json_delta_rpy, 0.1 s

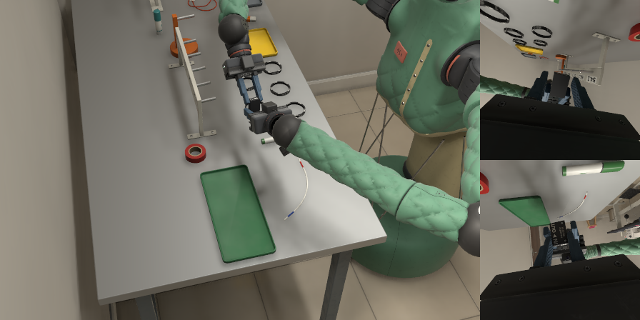R 678 -9 966, 6 81 -58, -100 2 -8, 29. L 679 15 941, 2 -92 -39, 100 0 7, 46. Camera 1184 1106 2021, -26 -63 -73, -92 39 -1

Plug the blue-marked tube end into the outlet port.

{"right": {"position": {"x": 0.0, "y": -0.1, "z": 0.0}, "grip": 0.00}, "left": {"position": {"x": -0.2, "y": 16.8, "z": 4.5}}}
